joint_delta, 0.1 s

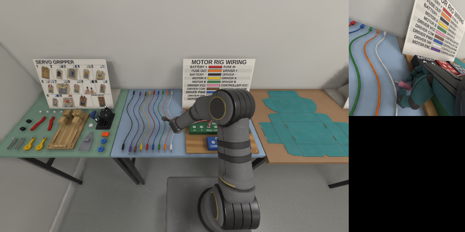R joints -1 40 25 119 -109 39 161, 497 129 4, 19 23 -96, 78 -63 0, 12, tips 14 22 91, 14 57 91, 6 36 62. Torso joints 557. Base. Head 0 52. Camera 15 159 702, 62 0 -79, 0 -100 0

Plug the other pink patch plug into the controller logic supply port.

R500500500500500500500493t501505500i501495500m500500500 B500500500
